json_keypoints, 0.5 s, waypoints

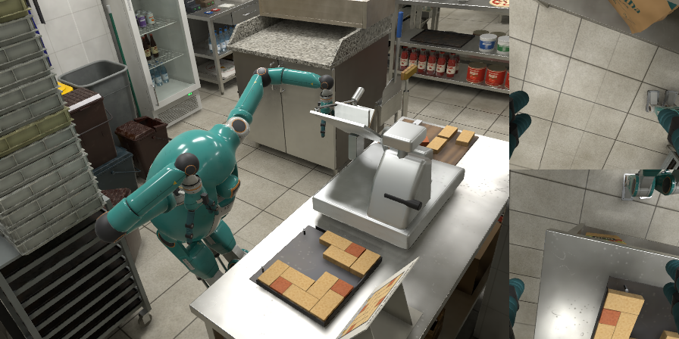R 271 -359 261, 0 0 -100, 0 100 0, 126, tips 0 -75 146, 12 74 147, -12 74 147. L 372 601 110, 1 0 -100, 1 -100 0, 119, tips 0 69 145, 12 -68 146, -12 -67 147. Base. Camera 1001 -1216 1190, -42 71 -56, 89 44 -12
{"right": {"points": [270.8, -359.8, 381.3, 270.7, -432.5, 261.1, 271.0, -286.4, 261.5], "thumb": [0.0, -74.9, 145.6], "index": [11.5, 73.7, 146.7], "middle": [-11.5, 73.7, 146.7]}, "left": {"points": [370.9, 601.0, 229.9, 372.0, 530.9, 110.1, 371.3, 670.2, 109.6], "thumb": [0.0, 68.8, 145.1], "index": [11.5, -67.6, 146.4], "middle": [-11.5, -67.5, 146.6]}, "base": [0.0, 0.0, 0.000]}

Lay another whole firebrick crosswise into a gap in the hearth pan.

{"right": {"points": [271.0, -358.8, 381.6, 270.9, -431.7, 261.5, 271.1, -285.6, 261.7], "index": [11.5, 73.6, 146.8]}, "left": {"points": [371.4, 602.1, 229.3, 371.2, 531.9, 109.8, 372.4, 670.7, 108.8], "index": [11.5, -67.2, 146.3], "middle": [-11.5, -67.4, 146.7]}, "base": [12.3, 69.9, -0.058]}
